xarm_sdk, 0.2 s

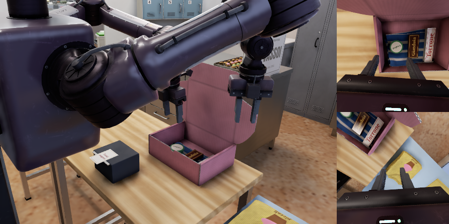R 523 -227 259, 0 0 -100, 71 -70 0, 33. L 519 65 161, 13 -1 -99, -12 -99 -1, 66. Base. Camera -135 -614 603, 62 67 -41, 74 -67 3
right.set_servo_cartesian([522.6, -227.3, 258.7, 179.9, -0.2, 45.5])
right.set_gripper_position(257)
left.set_servo_cartesian([519.5, 64.5, 160.6, -179.6, -7.8, -6.7])
left.set_gripper_position(506)
base.move(0.0, 0.0, 0.0)

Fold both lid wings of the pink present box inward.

right.set_servo_cartesian([534.6, -218.2, 269.2, 180.0, -0.2, 60.0])
left.set_servo_cartesian([520.4, 92.1, 191.4, -178.7, -6.4, -20.4])
left.set_gripper_position(421)
base.move(0.0, 0.1, 0.0)
